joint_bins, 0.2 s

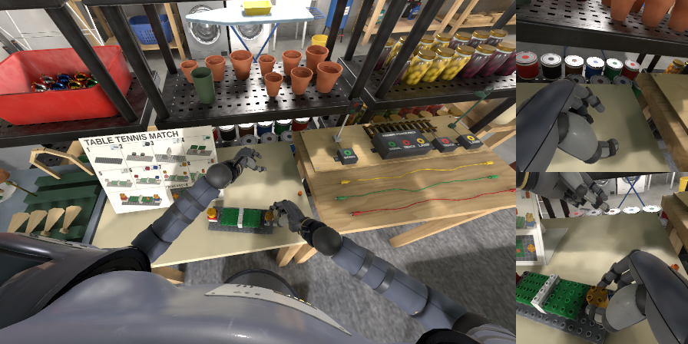R joints 14 37 -65 114 5 -33 83, 366 25 822, -8 68 -73, 99 16 4, 15, tips 18 25 124, 16 65 125, 7 45 63, -10 43 56, -22 41 51. L joints 5 22 -26 112 6 -50 81, 538 97 893, 34 -66 -67, -88 -47 1, 28, tips 15 -17 124, 15 -77 125, 7 -43 74, -10 -41 66, -22 -40 59. Torso joints 755. Camera 118 15 1455, 55 12 -83, 22 -98 0

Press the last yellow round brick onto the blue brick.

132 129 127 134 137 119 128 5 129 107 134 126 147 135 128 128 128 128 128 128 128 128 128 127 128 128 130 127 128 128 61 128 128 128 128 128 128 128 128 128 128 128 128 128 128 128 128
